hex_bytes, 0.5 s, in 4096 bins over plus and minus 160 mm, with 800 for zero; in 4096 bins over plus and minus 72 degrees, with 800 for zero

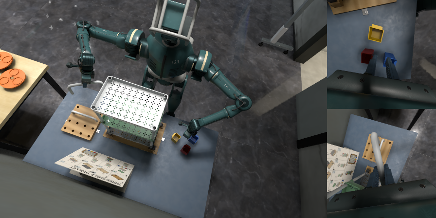R -394 912 559, -33 93 -16, -25 7 97, 16. L 295 1158 330, 0 100 0, 64 0 77, 26. Base. Camera 1949, 9 91 41, 99 -10 0

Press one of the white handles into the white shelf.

6695D51988CD84060EFF1800800800800800800C49800800800
